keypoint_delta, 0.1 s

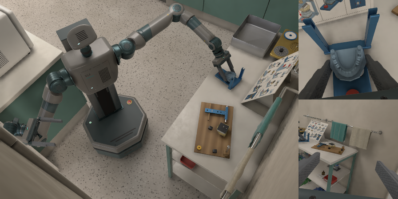R -607 1254 600, 99 8 -8, -8 -3 -100, 128. L 428 1508 1105, 42 79 -45, -73 0 -68, 75. Base. Camera 1551, -7 85 53, 100 8 0

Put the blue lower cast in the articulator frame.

R500500500500500500500500500 L500504499507501508492501494 B500500500
